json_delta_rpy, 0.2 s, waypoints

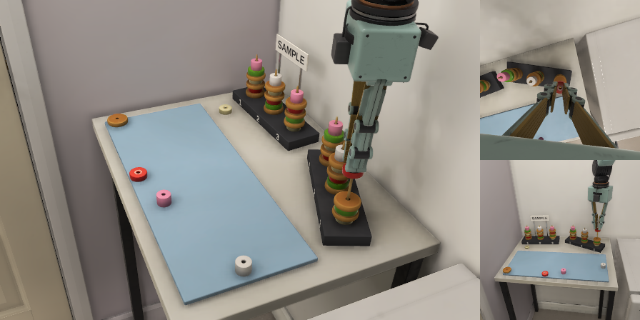R 252 -839 167, 0 0 -100, -91 42 0, 16. Camera -300 -356 659, 73 -36 -58, -42 -91 2

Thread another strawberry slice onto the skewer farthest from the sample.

{"arm": {"position": {"x": -0.5, "y": 0.3, "z": -50.9}, "rotation": {"roll": 0.0, "pitch": 0.2, "yaw": -0.1}}}
